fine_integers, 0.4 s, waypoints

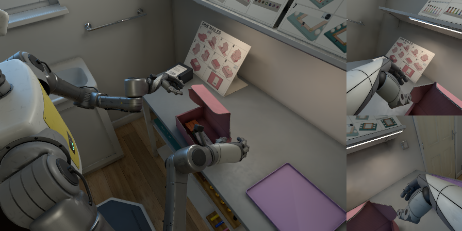R 612 -207 994, 61 56 -57, 68 -73 1, 32, tips 15 27 134, 25 75 135, 6 75 136, -11 75 131. L 620 154 993, 68 -48 -56, -58 -81 -2, 32, tips 15 -26 134, 25 -74 135, 6 -75 135, -11 -76 132. Base. Camera 212 -545 1637, 32 63 -71, 86 -51 -7
61184,-20722,99367,-23419,-9275,-12382,3227,1465,2661,13389,2454,7498,13542,635,7519,13555,-1116,7507,13122,62014,15369,99312,24280,-7875,13054,3249,1457,-2605,13373,2495,-7440,13527,624,-7507,13547,-1105,-7570,13160,0,0,0

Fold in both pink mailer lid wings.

63258,-16799,99833,-24380,-7754,-13285,3063,1465,2762,13389,2454,7298,13542,635,7319,13555,-1116,7307,13122,65279,13025,99760,23910,-8354,13096,3156,1443,-2541,13376,2495,-7340,13527,625,-7307,13547,-1105,-7370,13160,5,7,2
